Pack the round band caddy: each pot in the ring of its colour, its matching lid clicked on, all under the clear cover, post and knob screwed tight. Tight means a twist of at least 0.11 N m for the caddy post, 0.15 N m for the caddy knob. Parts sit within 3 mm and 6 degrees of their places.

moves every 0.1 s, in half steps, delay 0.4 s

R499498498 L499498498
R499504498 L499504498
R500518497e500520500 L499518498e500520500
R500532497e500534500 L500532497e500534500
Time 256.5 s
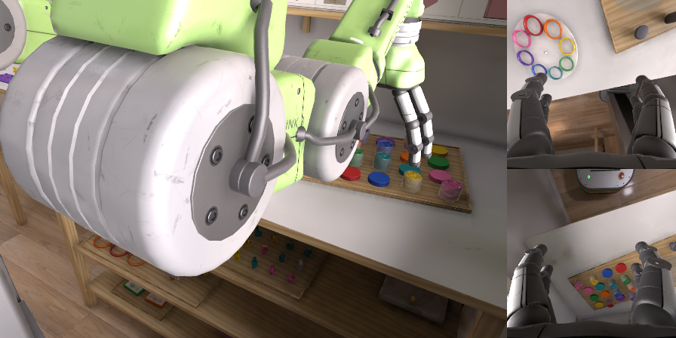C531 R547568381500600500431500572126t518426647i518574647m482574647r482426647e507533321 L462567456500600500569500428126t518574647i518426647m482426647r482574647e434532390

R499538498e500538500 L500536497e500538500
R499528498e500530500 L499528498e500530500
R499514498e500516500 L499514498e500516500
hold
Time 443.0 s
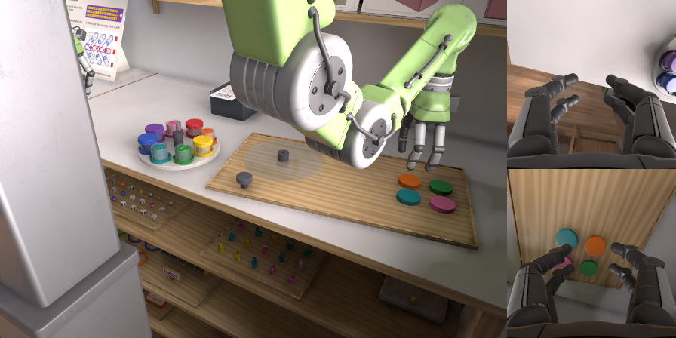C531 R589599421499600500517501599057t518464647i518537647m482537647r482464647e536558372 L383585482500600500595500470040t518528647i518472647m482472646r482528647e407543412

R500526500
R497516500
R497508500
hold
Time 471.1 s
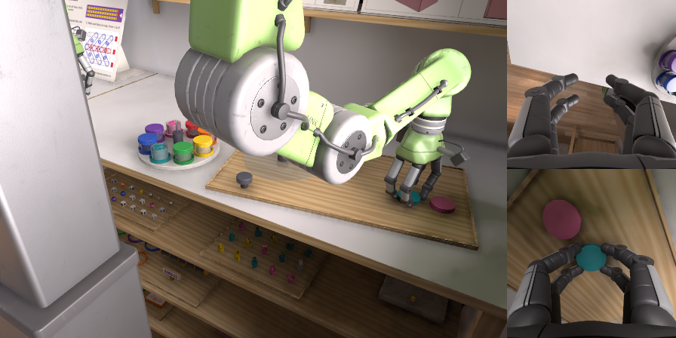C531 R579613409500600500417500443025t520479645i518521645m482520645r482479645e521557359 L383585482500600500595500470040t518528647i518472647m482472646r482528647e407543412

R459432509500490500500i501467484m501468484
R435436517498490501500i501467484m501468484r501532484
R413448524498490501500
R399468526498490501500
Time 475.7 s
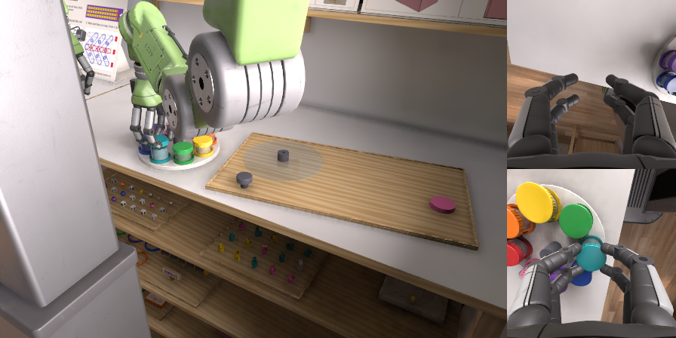C531 R442602448500600500457500410026t519479645i518521645m482520645r482479645e478554381 L382585482500600500595500470040t518528647i518472647m482472646r482528647e407543412

R500504497i504467484m504467484r504532485
Ri504467484m504467484r504532484
Ri504467484m504468484r504532485
Ri504467484m504468484r504532485
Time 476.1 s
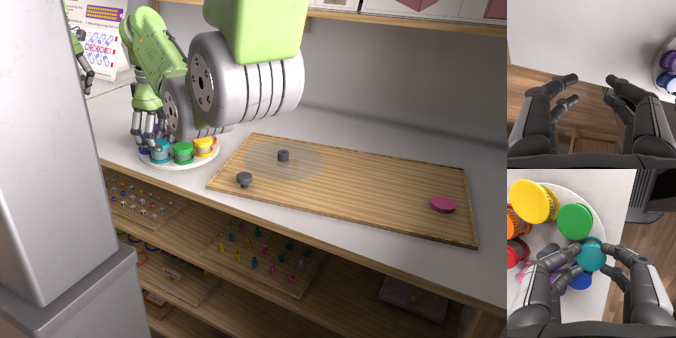C531 R442605448500600500457500410026t519479645i518521645m482520645r482479645e478555381 L382585482500600500595500470040t518528647i518472647m482472646r482528647e407543412

Rt498526487i504464481m504464481r504535482
R500500497t498527487i504463481m504464481r504536481
R500504497i504463481m504463481r504536481
R500506497i504463480m504463480r504536481
R500510497i504463480m504463480r504536481
R502516496i504463480m504463480r504536481
R502518496i504463481m504463481r504536482
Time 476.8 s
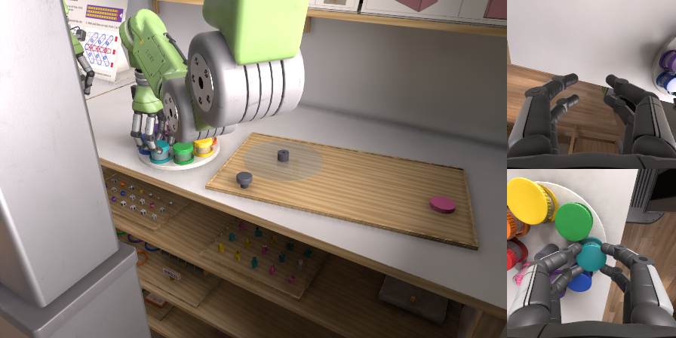C531 R442606448500600500457500410025t519479645i518521645m482520645r482480645e478555381 L382585482500600500595500470040t518528647i518472647m482472646r482528647e407543412

Ri504463481m504463481r504536482
R502516496i504462481m504463481r504536482
Ri504462481m504463481r504536482
Rt499525488i500462480m500463480r500536481
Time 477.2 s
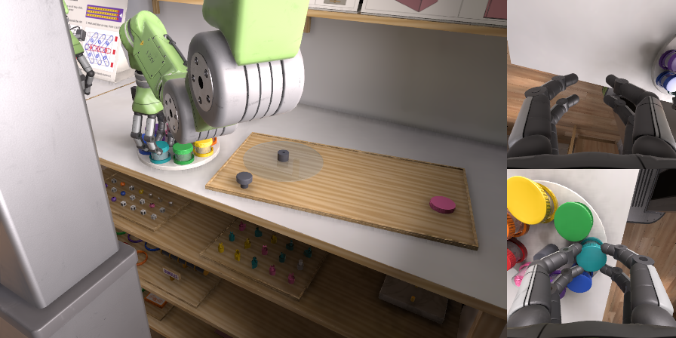C531 R442606449499600501457500410025t519480645i518521645m482520645r482480644e478555381 L383585482500600500595500470040t518528647i518472647m482472646r482528647e407543412

R502514496t499513495i500479492m500479492r500520493
R502510496t499500500i500499500m500499500r500501500
R502508496t500499500i500501500m500501500r500499500
R502504496t500499500i500501500m500501500r500499500
R502502496499500498500t500499500i500501500m500501500r500499500
R502498496t500498500i500501500m500501500r500499500
Rt499490500i500509500m500510500r500491501
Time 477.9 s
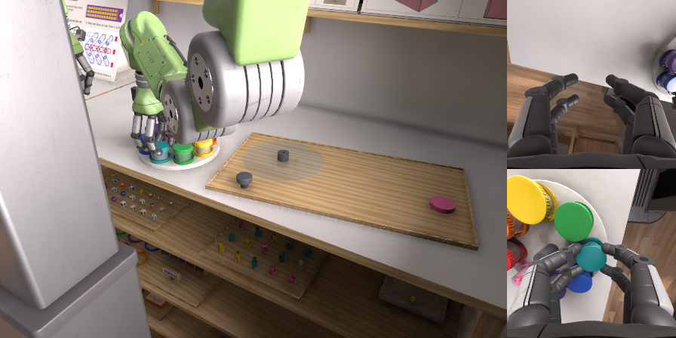C531 R442606449499600501457500410029t519478645i518523646m482522646r482478645e478555381 L382585482500600500595500470040t518528647i518472647m482472646r482528647e407543412

R500496497t499485501i500514501m500515501r500485502
R500490497t499490501i500511500m500512500
R500482497i500505501m500505501r500494501
R500472497i500501500m500501500r500499500
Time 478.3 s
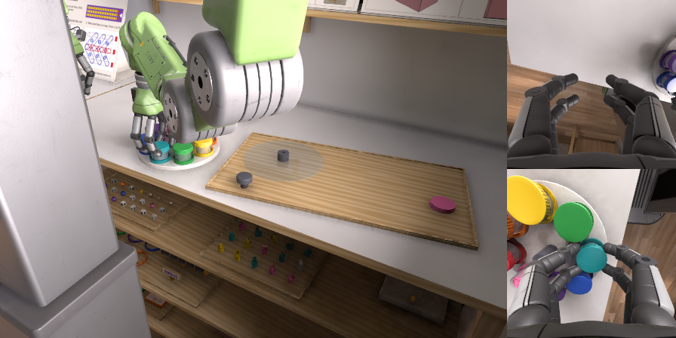C531 R442607448500600500457500410034t520475645i518525646m482524646r482476645e478555381 L382585482500600500595500470040t518528647i518472647m482472646r482528647e407543412

R503460498500502500500
R521456491500504500500
R551460481
R579472475500502500500
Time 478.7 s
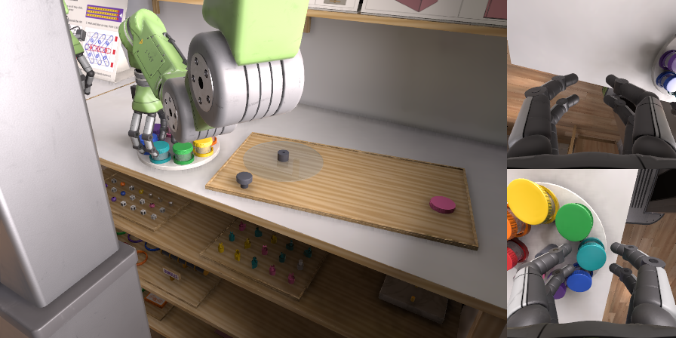C531 R442604448500600500457500410057t518463646i518537646m482537647r482463647e478554381 L382585482500600500595500470040t518528647i518472647m482472646r482528647e407543412

R597484469
R605494466497502500500
R607500466497504500500
R609504468499504498500
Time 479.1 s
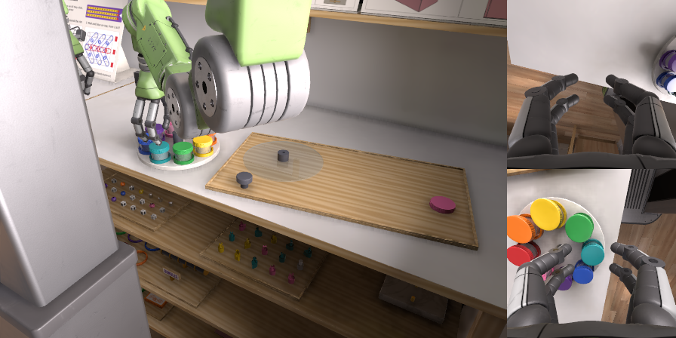C531 R450595446500600501455501411057t518463646i518536646m482537646r482463647e483554377 L382585482500600500595500470040t518528647i518472647m482472646r482528647e407543412

R607506466
R609506465498502497500
R609504465499504498500
R609504465499504498500
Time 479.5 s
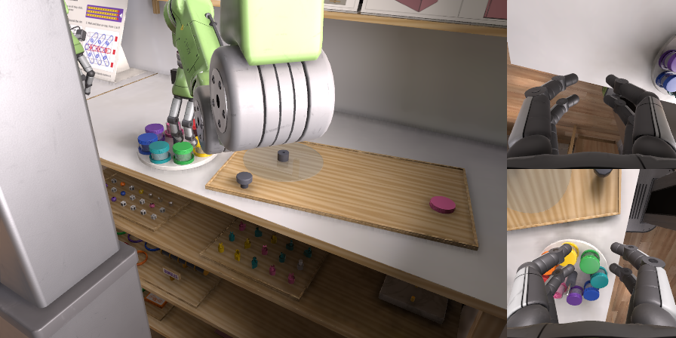C531 R472594439499600501453500412057t518463646i518536646m482537646r482463647e493555367 L383585482500600500595500470040t518528647i518472647m482472646r482528647e407543412

R609504465
R609506465499502498500
R610506467500504497500
R607506466
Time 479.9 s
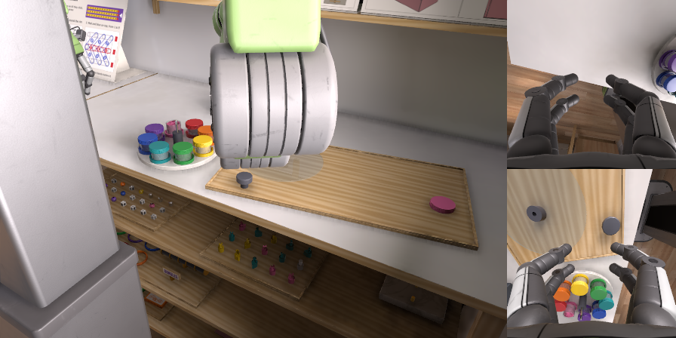C531 R496595432499600501451500413057t518463646i518536646m482537646r482463647e500556358 L382585482500600500595500470040t518528647i518472647m482472646r482528647e407543412

R607504466499502498500
R609504465499502498500
R609504465499504498500
R609504465
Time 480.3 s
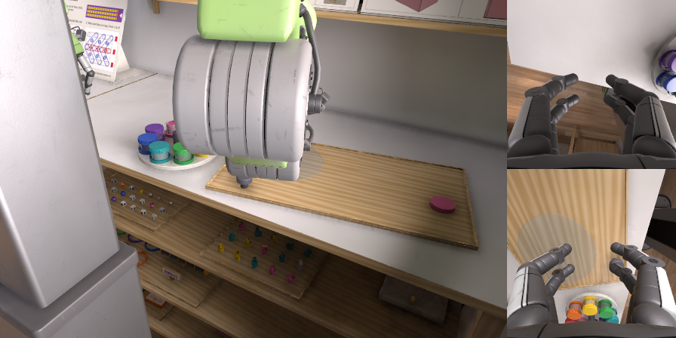C531 R520596425499600501449500414057t518463646i518536646m482537646r482463647e503556353 L382585482500600500595500470040t518528647i518472647m482472646r482528647e407543412

R609504465500502497500e527482509 Le500502500
R609504465500502497500
R607504466500504497500
R609506465
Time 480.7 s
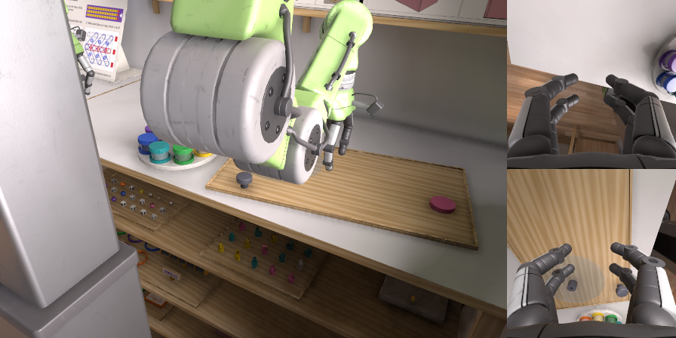C531 R543597418499600500448499415057t518463646i518536646m482537646r482463647e508554354 L382585482500600500595500470040t518528647i518472647m482472646r482528647e407543412

R609506465500502497500
R606508467500502497500
R595512470500504497500
R579520475
